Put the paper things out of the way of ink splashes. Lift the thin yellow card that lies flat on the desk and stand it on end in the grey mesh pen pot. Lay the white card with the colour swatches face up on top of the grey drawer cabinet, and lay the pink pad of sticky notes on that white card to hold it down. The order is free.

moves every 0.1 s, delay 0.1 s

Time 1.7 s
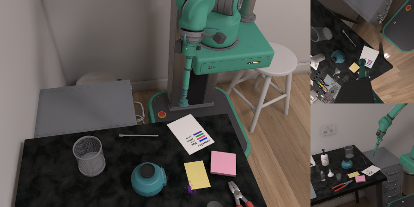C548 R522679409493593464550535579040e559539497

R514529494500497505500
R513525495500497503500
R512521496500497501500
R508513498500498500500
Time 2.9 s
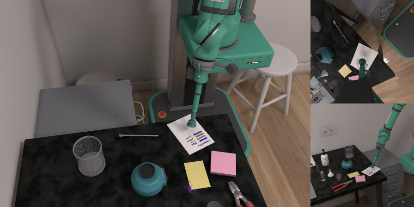C548 R529699405490594469543533584040e553543477

R499523495505500498500
R499517496503499499500
R499509499
R500504501501500500500
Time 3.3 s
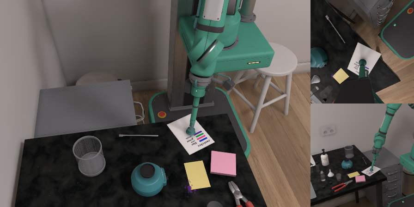C548 R529708402492596475542526587040e548548464

hold
R501501502500500500460
hold
hold
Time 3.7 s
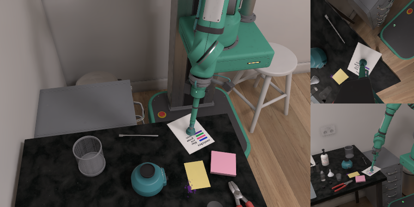C548 R529708402492597475543526587040e548548463

hold
hold
R500501501
hold
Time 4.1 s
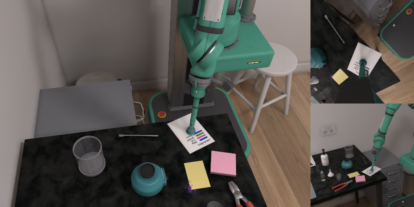C548 R529708403492597476543525587000e548548463

hold
R498492500497500501500
R495481502495501502500
R491470504494502502500
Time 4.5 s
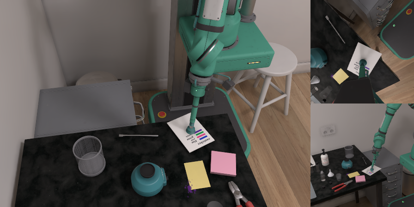C548 R528706403492596475543526586000e548548464

R485464507493504503500
R475466514494507503500
R465471520495509503500
R458481525497512503500
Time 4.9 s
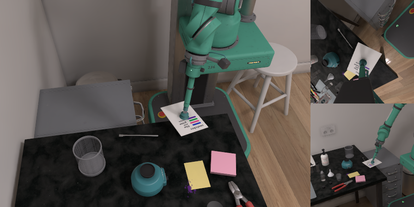C548 R520692408486593467548536580000e552541480

R454489529499514503500
R452496530500514502500
R451500531500514502500
R451505531500514503500
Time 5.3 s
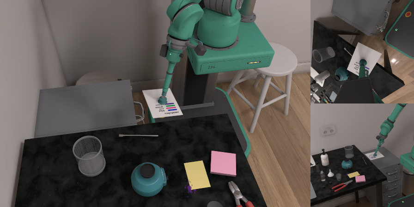C548 R502687419478592468562538568000e553540489

R452510531500514503500
R454515531501514502500
R454519531501513502500
R455523531501512503500
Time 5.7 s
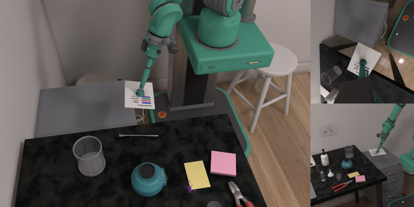C548 R483692432471592474574539555000e547541487

R456525530500511503500
R458528530500510502500
R459530529501509502500
R460531529501509502500
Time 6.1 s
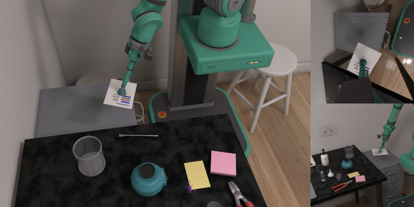C548 R465703444466592480581539543000e533547482

R460530528501508502500
R463530526501507502500
R466531524501507501500
R471528520501505501500
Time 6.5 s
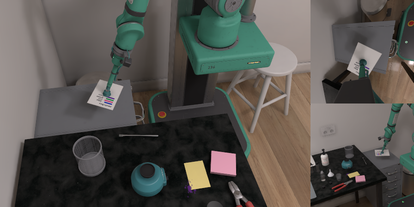C548 R449716455463592486586539534000e516556480

R476525516500504500500
R482520512500503500500
R487516508501502500500
R493509504
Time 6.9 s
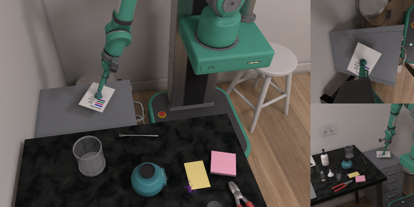C548 R439726462464593489588538529000e503566481

Re524515508
Re526512508
Re526512508
Re526512508
Re526512508
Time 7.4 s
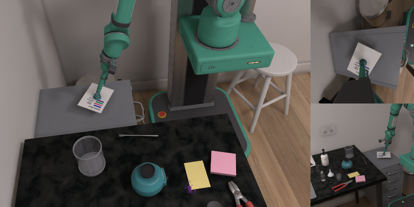C548 R438728462464593490588537529000e501568480

R499499499
R499499498
R499499498499500501500
hold
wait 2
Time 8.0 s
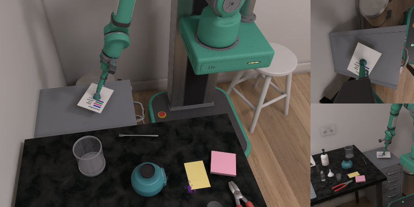C548 R438727462464593489588538529000e501568481

R498509499501500497500
R496518498502500494500
R495523498502500492500
R496523499502500492500
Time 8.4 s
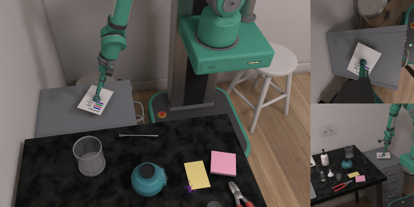C548 R437731462468594491590533529000e498571480

R496519498501500494500
R497514498501500496500
R499507499
hold
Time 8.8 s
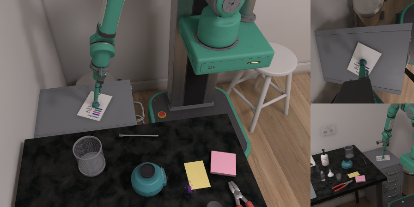C548 R436740461479597493593522530000e491578478

hold
R500501500501500500530
hold
hold
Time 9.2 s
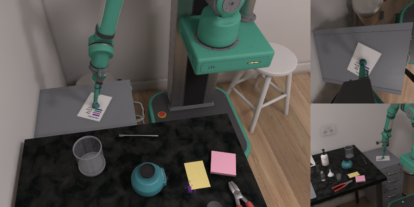C548 R436740461480598493593521530000e490578477

hold
R500500501
R500499501500500501500
hold
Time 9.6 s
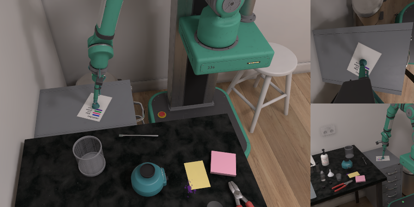C548 R436740461480598494593521530040e490578477

hold
hold
R504491499499500503500
R508480498499499505500
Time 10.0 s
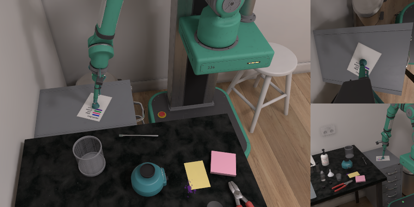C548 R436740461479598494593522530040e490578477

R513470496498497507500
R517464494498496508500
R521461490498495508500
R524461486499493507500
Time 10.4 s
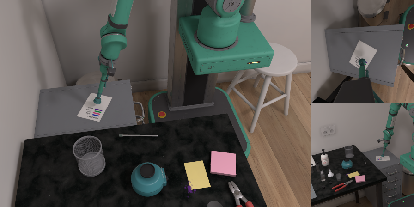C548 R442726459469594490588533533040e501568479

R528463481500491504500
R531465475500489502500
R534466471501487501500
R535467470501486501500
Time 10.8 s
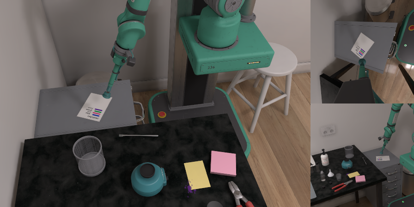C548 R454711451464592484580539546040e518555480

R536468468501486501500
R537470467501485500500
R538472466501484500500
R540475465501483501500
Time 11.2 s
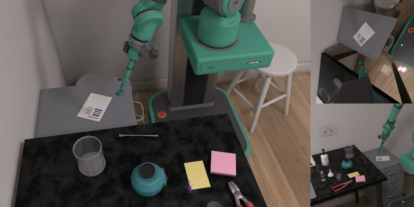C548 R469697439466592478567540563040e535546483

R542478464501482501500
R542480464501482500500
R543484465501482500500
R543487465501481501500
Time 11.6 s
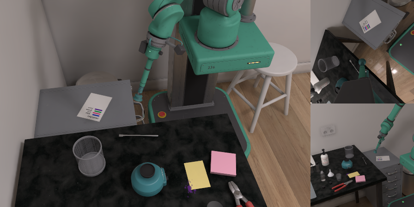C548 R487688425471591472547539579040e548541487

R543490466501481501500
R543492466500481500500
R544495466500480500500
R544497466501480500500
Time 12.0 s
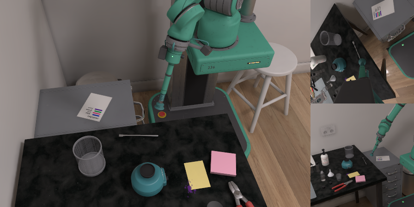C548 R505684411478591466522539589040e554540489

R544497466501481501500
R545498467500481501500
R546498467500481500500
R546498466500481500500
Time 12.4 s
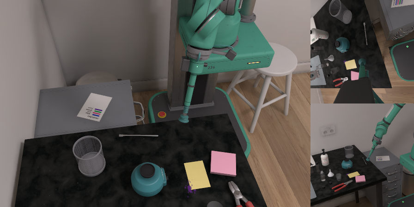C548 R524683397486592462495537593040e555540486

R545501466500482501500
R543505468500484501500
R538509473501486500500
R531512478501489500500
